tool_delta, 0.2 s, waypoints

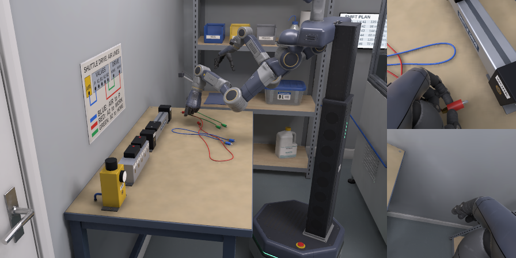R 180 498 2145, 0 100 0, -84 0 54, 96, tips 15 -12 123, 21 106 124, 4 106 125, -13 107 122, -28 104 102. L -42 680 1867, -30 88 36, 10 -34 93, 0, tips 18 -36 106, 18 -58 108, 6 -45 63, -10 -42 56, -22 -42 51. Base. Camera 725, 0 38 92, 100 0 0

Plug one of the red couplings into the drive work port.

R500500500 L504497510496499501499t503475482i506526479m500500500r500500500l500500500 B500500500
